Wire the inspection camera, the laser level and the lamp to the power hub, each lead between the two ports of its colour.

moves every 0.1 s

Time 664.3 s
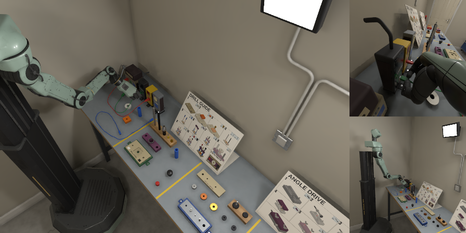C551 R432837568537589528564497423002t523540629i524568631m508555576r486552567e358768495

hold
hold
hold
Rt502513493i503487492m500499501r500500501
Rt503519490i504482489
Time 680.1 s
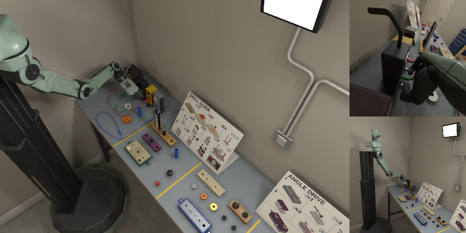C551 R433838569530594519557499418017t522531629i523582630m508553589r487548579e363761505

R500498500m500500501
R499497499500499500500
R499496498499497500500
R498495498499495499500
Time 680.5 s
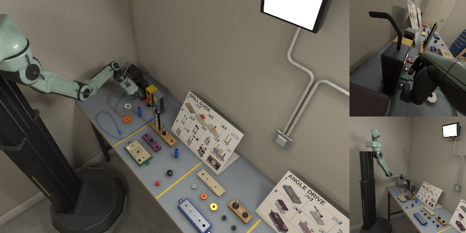C551 R433837569529594519559498419017t522531629i523582630m508553590r487548579e363762504

R496494498498493498500
R494492497497490498500
R493491497497488498500
R492490497496485497500
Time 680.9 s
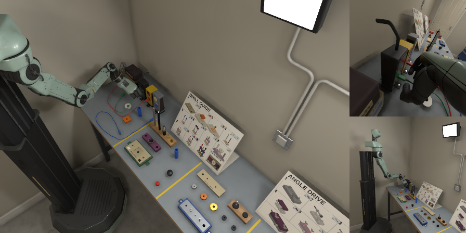C551 R430833568529594520571493430017t522531629i523582630m508553590r487548579e359767497

R491490497495483496500
R490491497494480496500
R489491499493477496500
R488492499493476495500
